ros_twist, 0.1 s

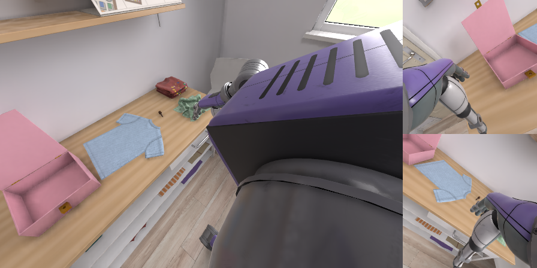R 310 -367 959, 0 0 -100, 100 0 0, 96, tips 15 -12 123, 21 106 124, 4 106 125, -13 107 122. L 517 310 984, 0 0 -100, -100 0 0, 96, tips 15 12 123, 21 -106 124, 4 -106 125, -13 -107 122. Base. Head -55 50. Camera 128 -62 1315, 37 -53 -76, -82 -57 0

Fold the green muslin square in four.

right_twist: {linear: {x: 0.000, y: 0.000, z: 0.000}, angular: {x: 0.00, y: 0.00, z: 0.00}}
right_gripper: {position: 0.096}
right_thumb: {thumb_x: 0.000, thumb_y: 0.000, thumb_z: 0.000}
right_index: {index_x: 0.000, index_y: 0.000, index_z: 0.000}
right_middle: {middle_x: 0.000, middle_y: 0.000, middle_z: 0.000}
right_ring: {ring_x: 0.000, ring_y: 0.000, ring_z: 0.000}
left_twist: {linear: {x: 0.000, y: 0.000, z: 0.000}, angular: {x: 0.00, y: 0.00, z: 0.00}}
left_gripper: {position: 0.096}
left_thumb: {thumb_x: 0.000, thumb_y: 0.000, thumb_z: 0.000}
left_index: {index_x: 0.000, index_y: 0.000, index_z: 0.000}
left_middle: {middle_x: 0.000, middle_y: 0.000, middle_z: 0.000}
left_ring: {ring_x: 0.000, ring_y: 0.000, ring_z: 0.000}
cmd_vel: {linear: {x: 0.000, y: -0.088}, angular: {z: 0.00}}
head: {pan: 0.00, tilt: 0.00}
